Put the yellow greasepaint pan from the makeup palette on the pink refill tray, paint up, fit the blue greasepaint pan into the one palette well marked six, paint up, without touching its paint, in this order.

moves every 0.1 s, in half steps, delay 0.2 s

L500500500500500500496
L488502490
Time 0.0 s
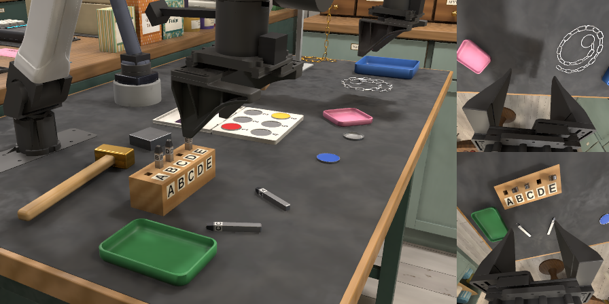C522 R495549393497600502555499584075 L576550517498600501555500584075

L467504476500500500494
L442506459500498500500
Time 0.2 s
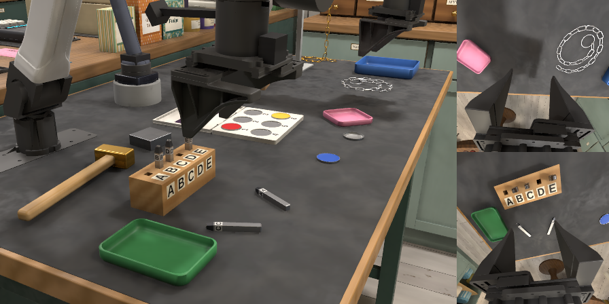C522 R495549393497600502555499584075 L576550517498600501555500584071

L421506442500498497494
L409506429499498496500
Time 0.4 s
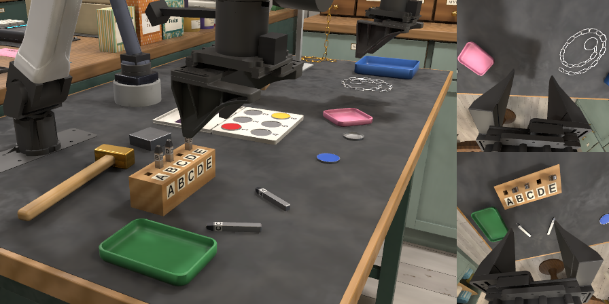C522 R495549393497600502555499584075 L572551514498600501555501584065

L403508426497498497494
L402510425499496499500
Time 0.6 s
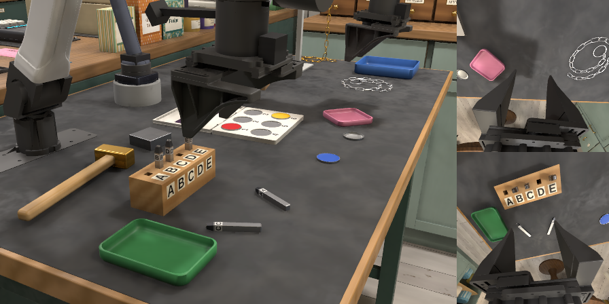C522 R495549393497600502555499584075 L564552508498600501554500584059

L403512423500496497496
L406514423
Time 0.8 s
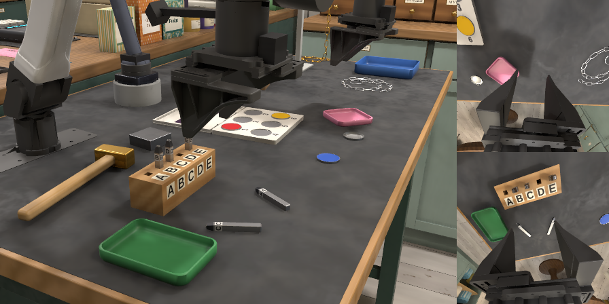C522 R495549393498600502555499584075 L555553500499600500554501584053

L409516424499498499500
L417528432
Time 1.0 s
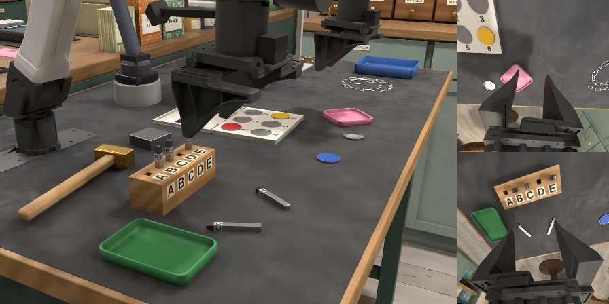C522 R495549393498600502555499584075 L546554493500600500552500585049

L430540440501498499500
L446548454
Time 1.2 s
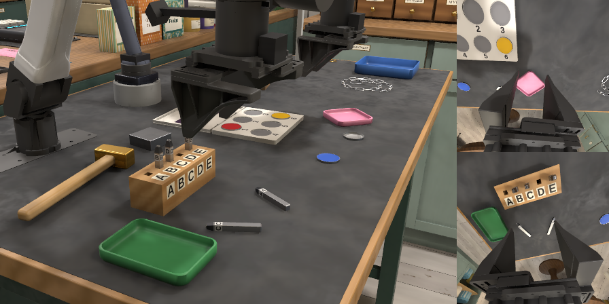C522 R495549393498600502555499584075 L537555486500600499552501586049

L461548468
L475538482
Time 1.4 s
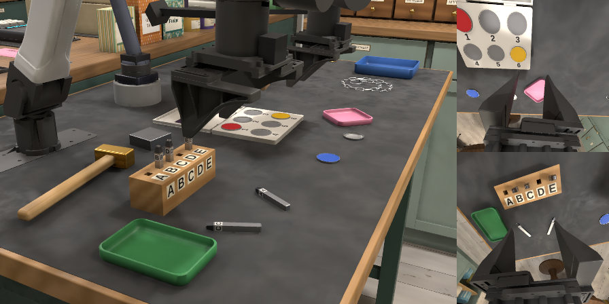C522 R495549393497600502555499584075 L531559480500600500551500586049

L489522494
hold
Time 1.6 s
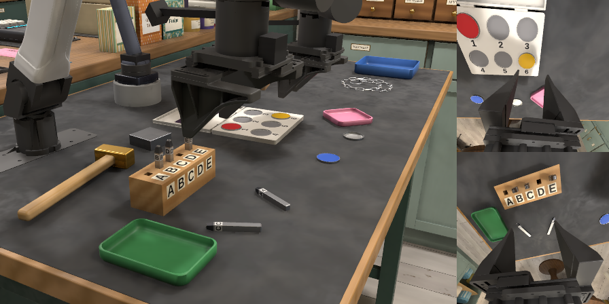C522 R495549393498600502555499584075 L528563477501600499551501586049

L500506500
L500506500501498499500
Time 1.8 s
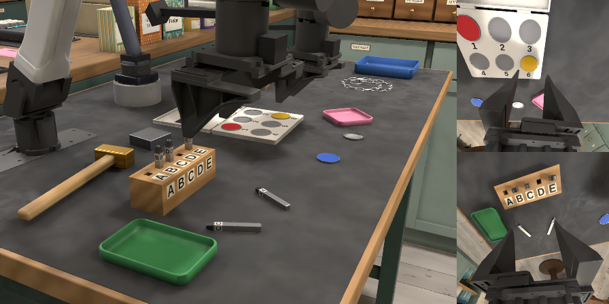C522 R495549393497600502555499584075 L527564477500600499551501586049

L499514496497498497500
L495528486493500496500
L492534486492502497500
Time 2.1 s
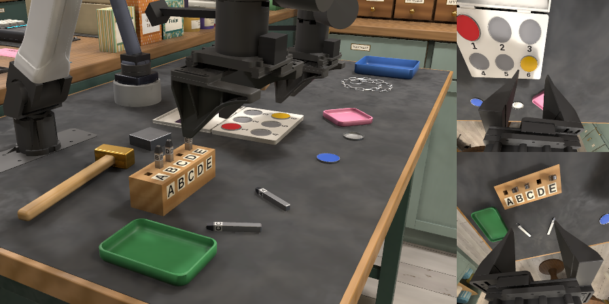C522 R495549393497600502555499584075 L527565477501600499551500586049

L492528491
L494524500
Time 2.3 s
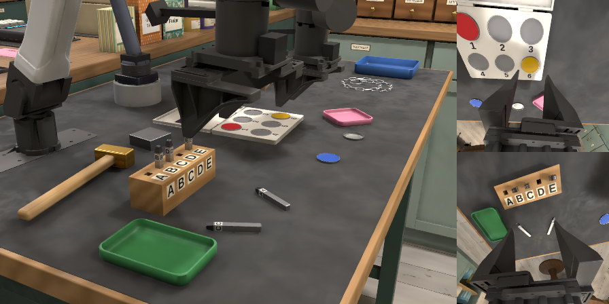C522 R495549393498600502555499584075 L527567476502600497551501586049

L494522505500500500500
L496516504
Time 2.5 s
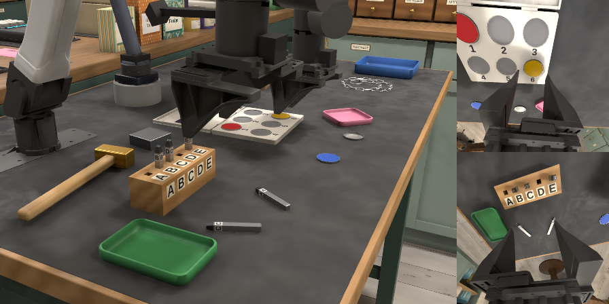C522 R495549393498600502555499584075 L526570475502600495552503586049

L497508503
hold
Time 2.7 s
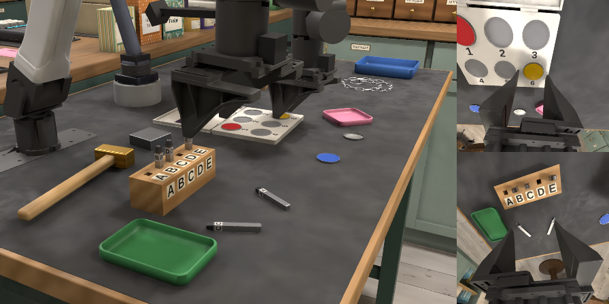C522 R495549393498600502555499584075 L525572475502600495552503586049

hold
L497506503503500500483
hold
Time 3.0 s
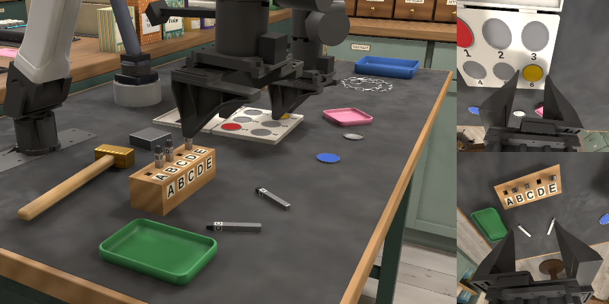C522 R495549393498600502555499584075 L525572475502600495552503586049

hold
hold
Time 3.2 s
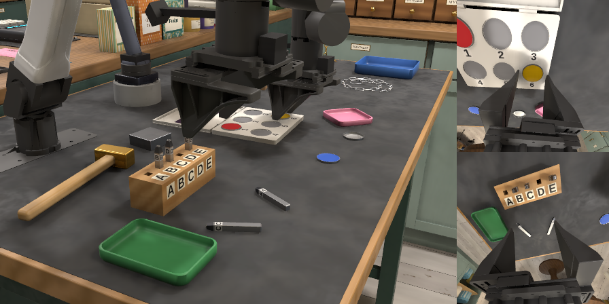C522 R495549393498600502555499584075 L525573476502600495552503586049

L499500501501500501495
L499484501
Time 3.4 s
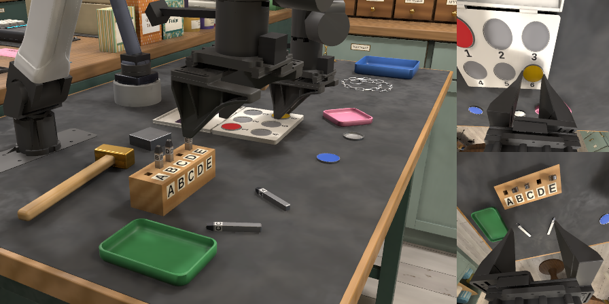C522 R495549393498600502555499584075 L525573475502600495552503586035

L506466500
L535458500
L571460502499498499500
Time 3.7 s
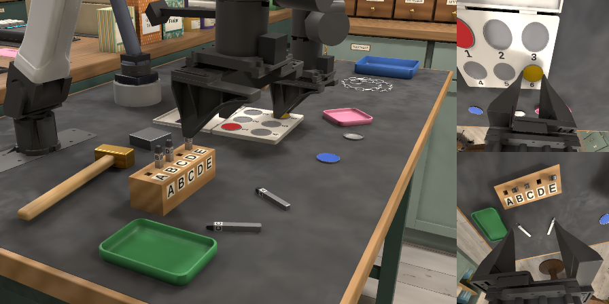C522 R495549393498600502555499584075 L525572476502600496551503586035

L602472506
L613488509
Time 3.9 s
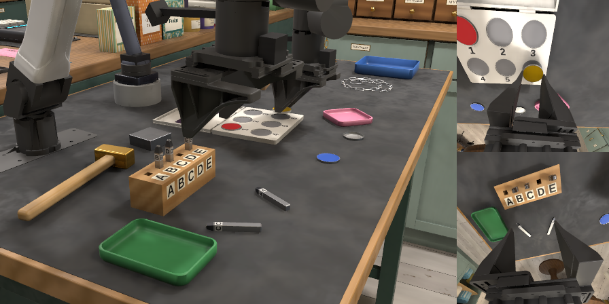C522 R495549393497600502555499584075 L527568476502600496552502586035

L607500509
L593506509
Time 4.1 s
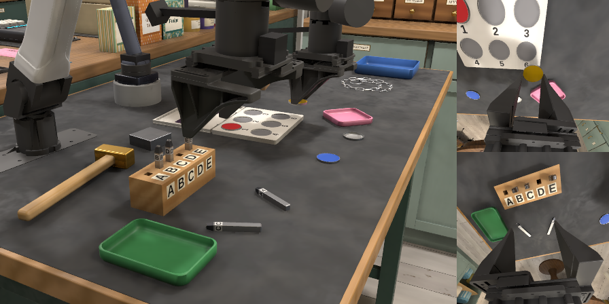C522 R495549393498600502555499584075 L537565476503600495551503586035

L572512507
L551516507
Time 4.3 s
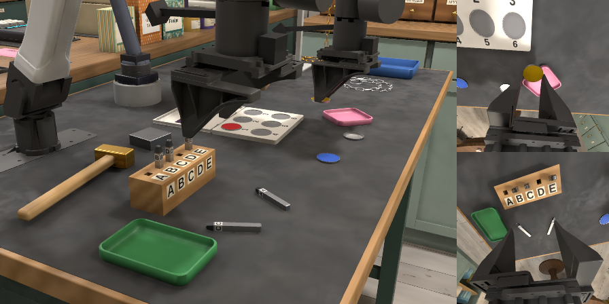C522 R495549393497600502555499584075 L548565477503600495551503586035

L528512507
hold
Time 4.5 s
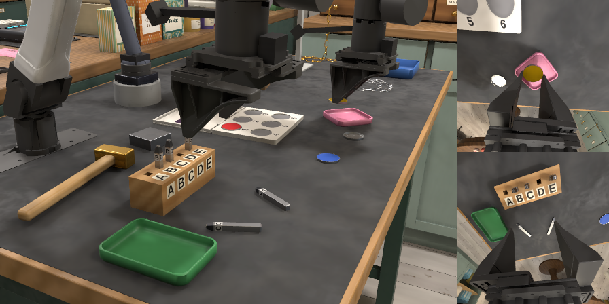C522 R495549393497600502555499584075 L555566478503600495551503586035

hold
L501504499
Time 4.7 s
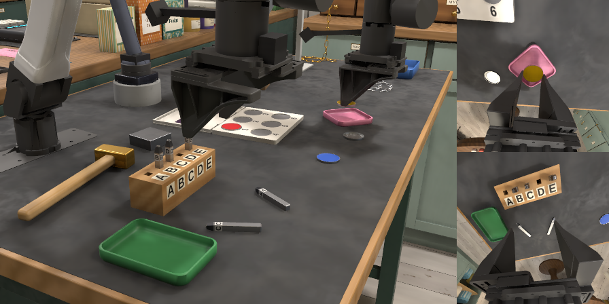C522 R495549393498600502555499584075 L558567478503600495551502586035

L503512494500500500500
L502520490499500501500
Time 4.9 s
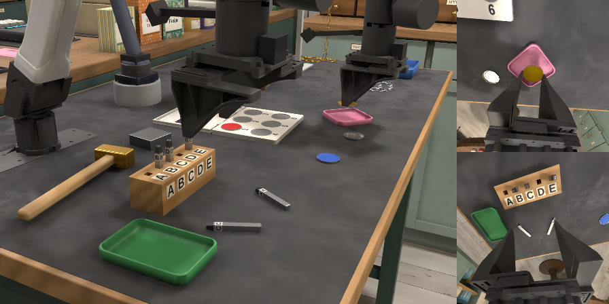C522 R495549393498600502555499584075 L559567478503600495550502586035

L504524493
L500524494
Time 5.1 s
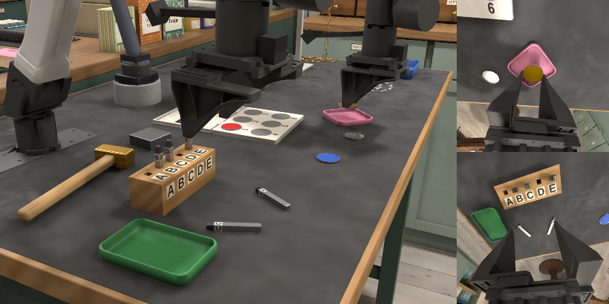C522 R495549393498600502555499584075 L559568478503600495551502586035

L497526500
L497524506501498501510
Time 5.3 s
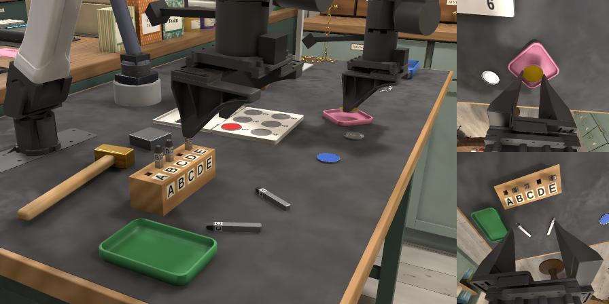C522 R495549393498600502555499584075 L559570477503600494550503586035

L496520507503498503509
hold
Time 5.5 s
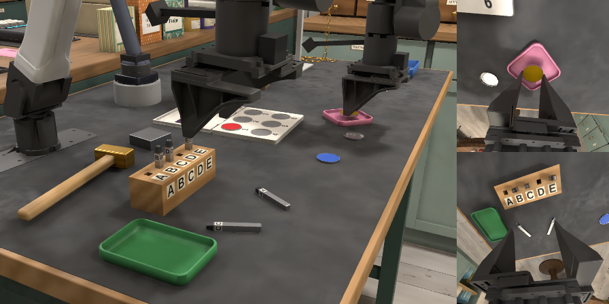C522 R495549393497600502555499584075 L559572477503600494550503586036

hold
L500504500500500500500
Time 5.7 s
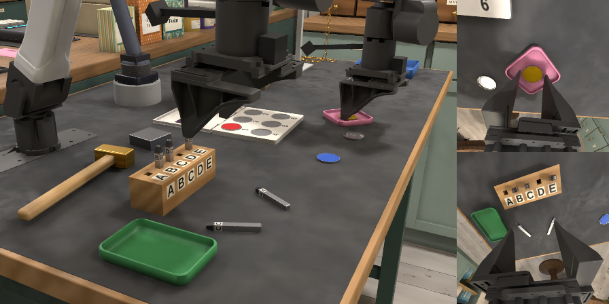C522 R495549393498600502555499584075 L559573477502600495550503587044

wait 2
R517502515499512499497 L500476500
R537504531497524497493 L500446503
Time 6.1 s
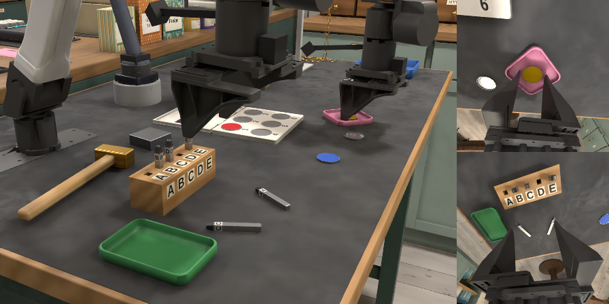C522 R495549393498600502555499584075 L559573477503600495550503586044

R554508543496534498500 L507414510500500500500
R562510546496536498496 L513400526500502500500
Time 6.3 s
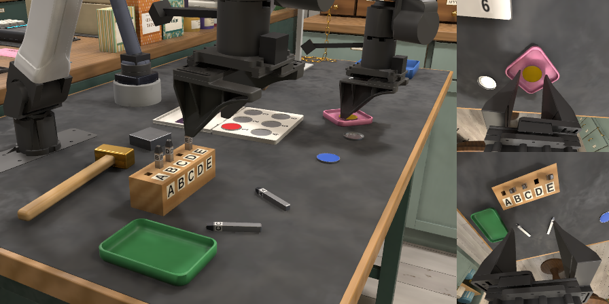C522 R496550395498600502559499581068 L559571478502600496550502587044

R568510549494538497500 L529412558
R566510550494540497496 L541440588500502500500
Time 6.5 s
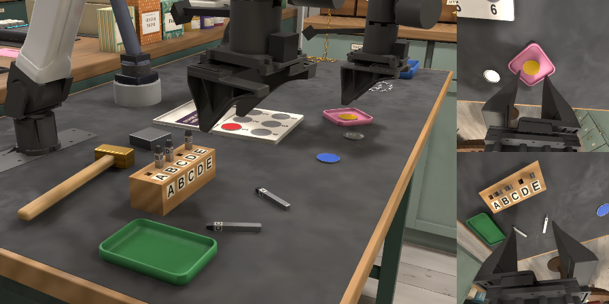C522 R502550399499600501568500574064 L559563479502600497550502586044

R568510552494540497500 L549462608
R568510549494540497496 L546476613501502501500
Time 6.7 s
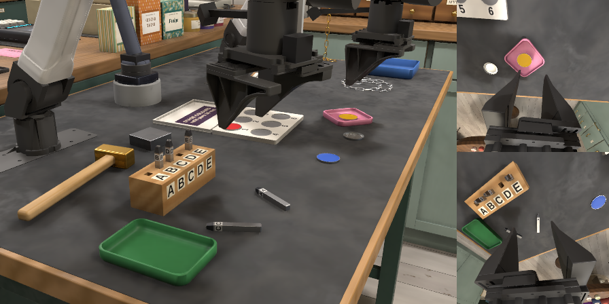C522 R508551404500600499576501565060 L562556485502600497551502586044

R568510549493540496500 L539482609
R568510549493540496496 L537486597500502503500
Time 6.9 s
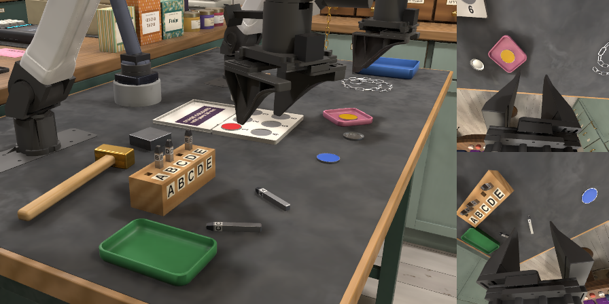C522 R514552409501600498584501554056 L567553495502600497551501586044

R566514550494540497500 L531488583500502503500
R565516549494540497500 L526490566
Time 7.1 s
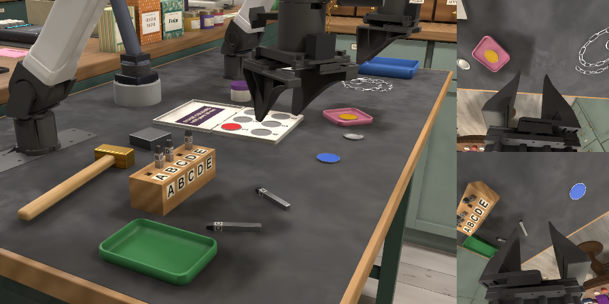C522 R520553413502600495591500542052 L571552506501600498552501586044

R562520549496540498500 L516492543
R561522547496540498500
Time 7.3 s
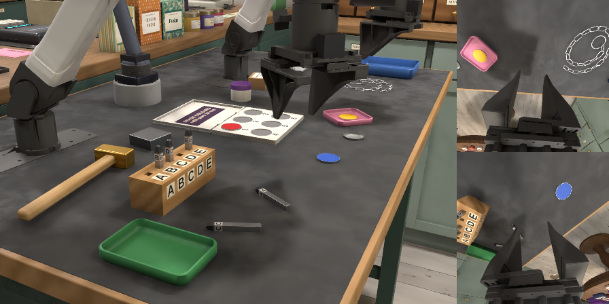C522 R527554418502600494595500530052 L574551513500600498552501585044

R557534546494540497500
R548546540494538497500
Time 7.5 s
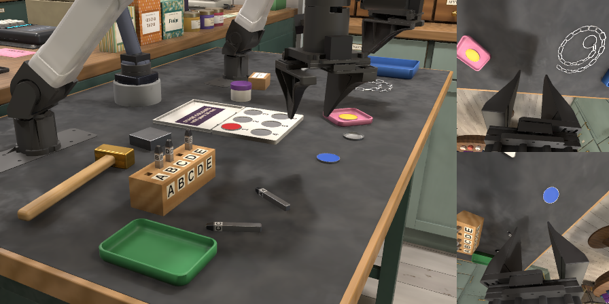C522 R532555422502600492599499517052 L576550517500600498552501585044

R536550532496528498500
R525548521497516500500
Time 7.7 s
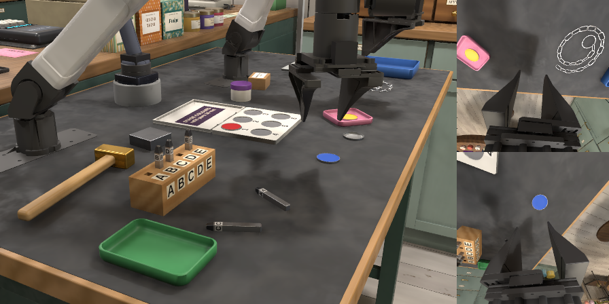C522 R538559427503599490600498504052 L576550517501600498552501585044

R514532512
R504518504
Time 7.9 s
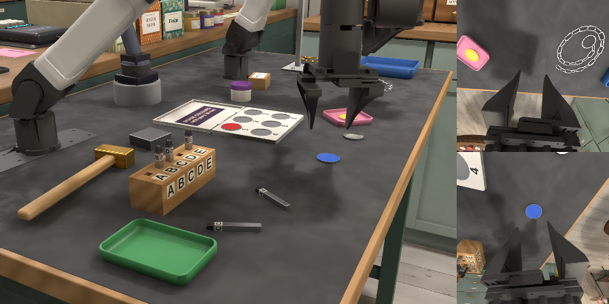C522 R541563429503599489600497496052 L576550517501600498552501585044

R501508501500502500500
hold
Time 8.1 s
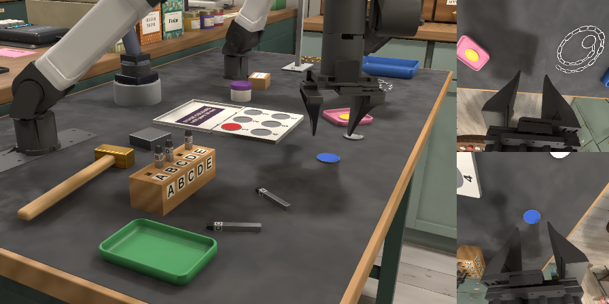C522 R542565430502599489600497494052 L576550517501600498552501585044

hold
R503520494500500500500
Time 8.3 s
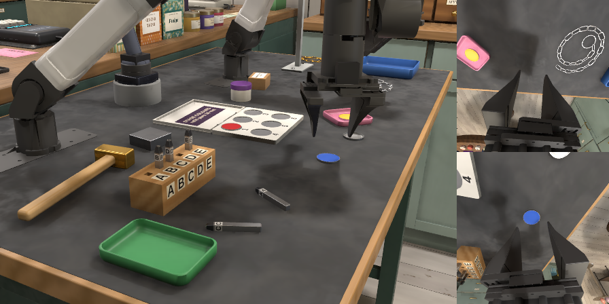C522 R542565430502599489600497494052 L576550517501600498552501585044

R505534490500500497500
R500540492501500499500
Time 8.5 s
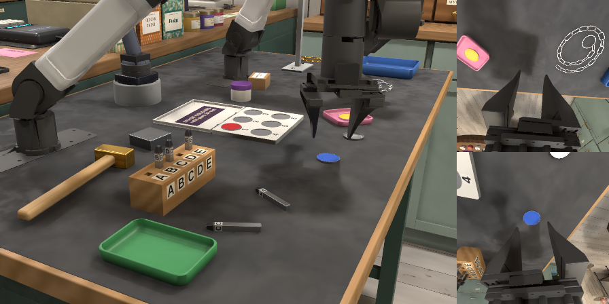C522 R542566430502599489600497494052 L576550517501600498552501585044

R493536493
R493526496501500501500
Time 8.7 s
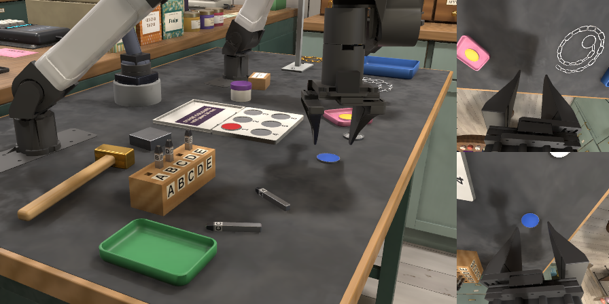C522 R543570429503599489600496494052 L576550517501600498552501585044

R496520498501500501500
R499508499
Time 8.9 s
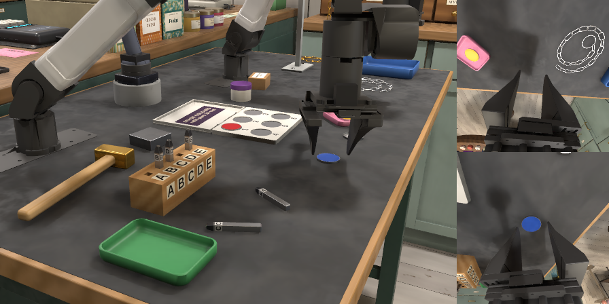C522 R542573429502599489600497494052 L576550517501600498552501585044

hold
hold
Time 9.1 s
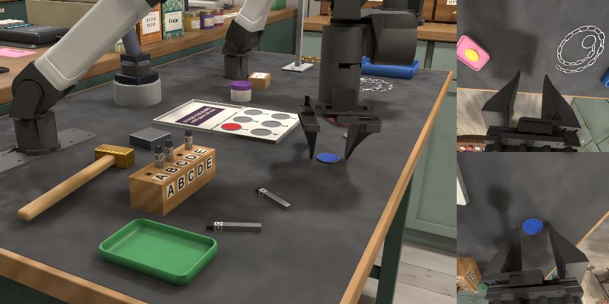C522 R542574429502599490600497494052 L576550517501600498552501585044

hold
R499502499501500501480
hold
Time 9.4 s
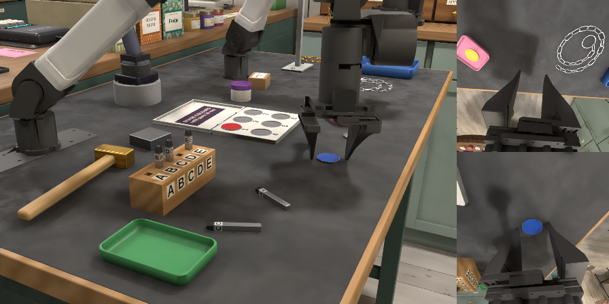C522 R542575429502599490600497494052 L576550517501600498552501585044

hold
R501502499500500500495
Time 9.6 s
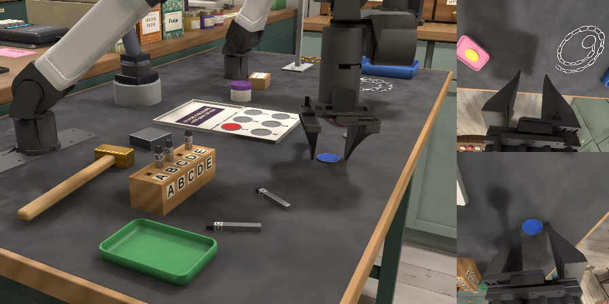C522 R541575429502599490600498494039 L576550517501600498552501585044

R501492499
R503474494
